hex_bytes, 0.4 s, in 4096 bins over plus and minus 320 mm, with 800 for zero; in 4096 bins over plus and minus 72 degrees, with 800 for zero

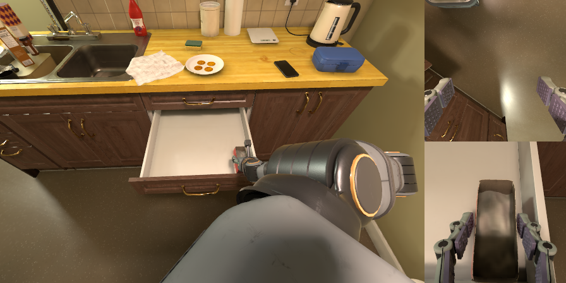R 142 714 458, -3 72 69, 100 0 5, 60. L -486 315 -89, 0 100 0, -67 0 -74, 106. Camera 1409, 0 79 62, 100 0 0

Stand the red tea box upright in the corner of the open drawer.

7E282F7FF800800800712800800800800800800000
